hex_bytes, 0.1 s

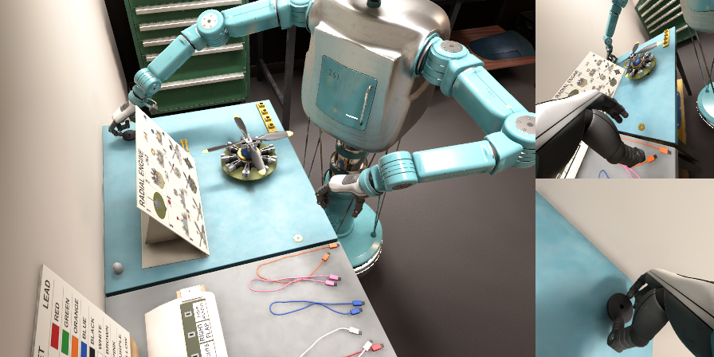R -481 949 1120, 1 100 0, -96 1 -28, 26, tips 16 18 107, 16 75 107, 6 44 66. L 197 788 659, 0 100 0, 88 0 -48, 63, tips 15 -8 125, 22 -86 126, 4 -85 125. Base. Camera 962, 1 72 69, 100 -2 0

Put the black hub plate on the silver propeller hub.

83777878D7FE7FC7C6E2F80080080080080080080080080080080080080080080057D800800800800800800800800800800800800
